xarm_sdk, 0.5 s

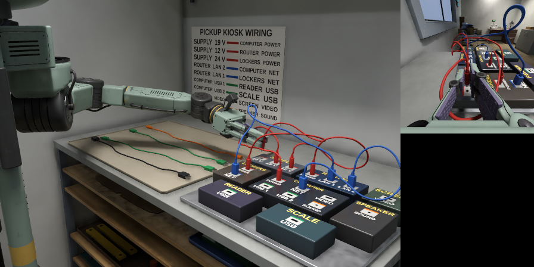R 719 -220 906, 0 -97 -22, -100 0 0, 10. Base. Camera -58 -833 1207, 64 71 -28, 74 -67 -1
arm.set_servo_cartesian([718.7, -220.5, 906.0, 179.7, -77.1, -89.5])
arm.set_gripper_position(74)
base.move(0.0, 0.0, 0.0)

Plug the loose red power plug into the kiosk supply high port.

arm.set_servo_cartesian([717.7, -221.5, 895.5, 179.5, -77.0, -89.2])
arm.set_gripper_position(0)
